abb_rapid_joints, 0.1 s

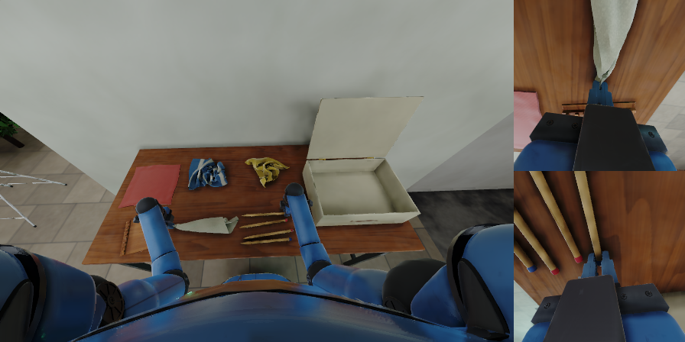R joints -6 4 89 0 -93 -85, 460 -176 17, 0 0 -100, 100 2 0, 13. L joints 31 4 90 0 -95 -123, 410 414 27, 0 0 -100, -100 3 0, 3. Torso joints 756. Base. Camera 104 -3 874, 60 -2 -80, -4 -100 0
T_ROB_R: MoveAbsJ [-5.9,4.1,88.9,0.0,-92.9,-85.3], vmax, fine, tool0;
T_ROB_R: g_MoveTo 12.9;
T_ROB_L: MoveAbsJ [30.9,4.4,90.2,-0.1,-94.6,-122.8], vmax, fine, tool0;
T_ROB_L: g_MoveTo 2.6;
Set_torso [756.5];
Set_base [0.0,0.0,0.0];

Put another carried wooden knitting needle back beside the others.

T_ROB_R: MoveAbsJ [-5.9,4.2,88.5,0.1,-92.6,-85.2], vmax, fine, tool0;
T_ROB_R: g_MoveTo 6.9;
T_ROB_L: g_MoveTo 0.0;
Set_base [0.0,0.2,0.0];
